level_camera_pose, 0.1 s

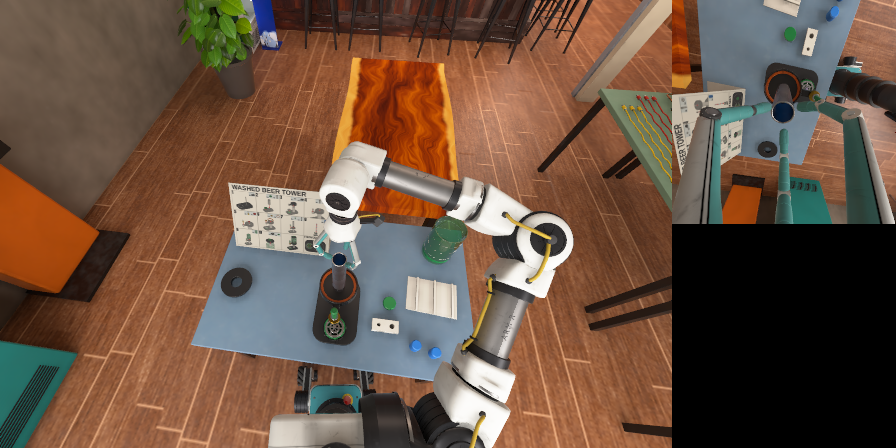R 13 687 325, 0 100 0, -44 0 -90, 46, tips 0 -29 199, 25 15 200, -26 15 200. Base. Camera 1113, 0 85 53, 100 0 0
R503672331500600500456500410046t500500500i500500500m500500500 B500500500

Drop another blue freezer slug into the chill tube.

R508670330499600500456500410074t500483501i514508500m486508500
